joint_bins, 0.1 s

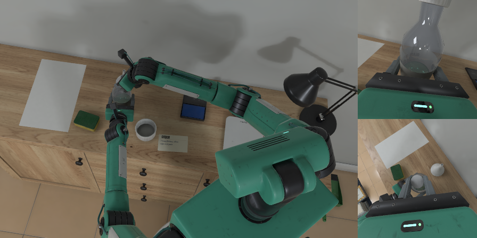R joints 46 16 -48 85 30 -74 -158, 735 -57 234, 53 22 -82, 40 -92 1, 34. L joints 28 2 -39 59 -120 9 -44, 744 -61 99, 76 -59 -27, -62 -79 -1, 77. Torso joints 821. Camera 42 296 1456, 32 -32 -89, -59 -80 8

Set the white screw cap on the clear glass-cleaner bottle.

127 128 128 127 128 130 128 0 128 128 128 128 128 128 128 156 128
